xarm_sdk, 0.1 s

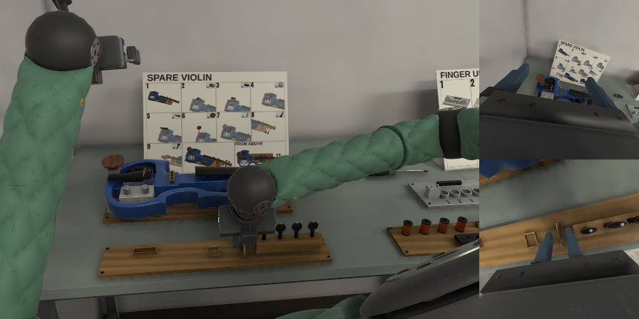R 673 71 891, 39 -16 -91, -38 -92 0, 26. L 806 291 1283, 85 -39 -36, -40 -92 6, 110. Base. Camera 16 451 1503, 77 -43 -47, -48 -88 1
right.set_servo_cartesian([673.0, 71.0, 890.6, -179.9, -25.0, -22.5])
right.set_gripper_position(198)
left.set_servo_cartesian([805.5, 291.2, 1283.1, 170.3, -68.7, -14.4])
left.set_gripper_position(850)
base.move(0.0, 0.0, 0.0)

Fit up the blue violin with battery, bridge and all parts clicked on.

right.set_servo_cartesian([673.1, 71.6, 890.1, -179.8, -25.0, -22.5])
right.set_gripper_position(0)
left.set_servo_cartesian([805.6, 291.3, 1283.0, 170.5, -68.7, -14.6])
